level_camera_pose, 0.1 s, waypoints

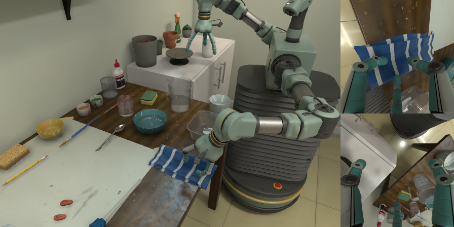R 164 436 1242, 0 100 0, -29 0 -96, 142, tips 0 -82 147, 71 41 147, -71 41 147. L 82 634 610, -39 90 22, -91 -41 7, 50, tips 0 33 147, 29 -17 146, -28 -17 147. Camera 679, -1 57 82, 100 1 0
R541609560500600500471500404142t500500500i500500500m500500500 L520659403461590522409459507050t500500500i500500500m500500500

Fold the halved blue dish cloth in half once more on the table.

L526659400447579531420442512051i499500501m499500500
